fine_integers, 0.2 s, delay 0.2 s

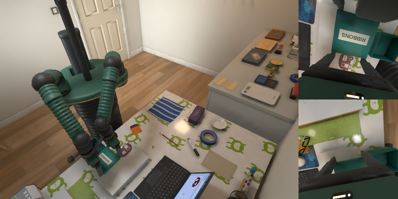R 570 -183 116, 0 -3 -100, -94 -33 1, 94. L 524 -47 116, -2 5 -100, -95 -33 0, 94. Base. Camera 1153 -112 1026, -66 34 -67, 51 86 -6
56966,-18344,11642,25378,-18068,341,9408,52382,-4682,11625,-25343,18055,716,9408,0,0,0

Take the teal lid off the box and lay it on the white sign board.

59252,-17336,7148,25506,-18121,355,9401,54826,-4356,7294,-25421,18064,561,9398,1,22,1
